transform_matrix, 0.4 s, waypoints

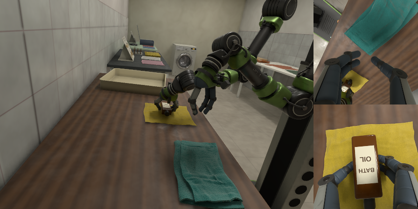R 622 -98 847, 0 -50 -86, -100 0 0, 46, tips 0 -31 144, 12 32 146, -12 32 146. L 547 234 992, 0 0 -100, 84 54 0, 24, tips 0 21 145, 12 -20 146, -12 -20 147. Base. Camera 758 852 1249, -8 -92 -37, -99 5 10
right matrix: -0.002 -1.000 -0.001 0.622 -0.864 0.002 -0.503 -0.098 0.503 0.000 -0.864 0.847; gripper: 0.046; thumb: 0.000 -0.031 0.144; index: 0.012 0.032 0.146; middle: -0.012 0.032 0.146
left matrix: -0.544 0.839 0.002 0.547 0.839 0.544 -0.001 0.234 -0.002 0.001 -1.000 0.992; gripper: 0.024; thumb: 0.000 0.021 0.145; index: 0.012 -0.020 0.146; middle: -0.012 -0.020 0.147
base: 0.000 0.000 0.000

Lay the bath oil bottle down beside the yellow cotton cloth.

right matrix: -0.002 -1.000 0.000 0.622 -0.865 0.002 -0.502 -0.099 0.502 -0.001 -0.865 0.846; gripper: 0.031; thumb: 0.000 -0.017 0.141; index: 0.012 0.019 0.143; middle: -0.012 0.019 0.143
left matrix: -0.544 0.839 0.002 0.547 0.839 0.544 -0.001 0.235 -0.002 0.001 -1.000 0.992; thumb: 0.000 0.022 0.146; index: 0.012 -0.020 0.147; middle: -0.012 -0.021 0.147
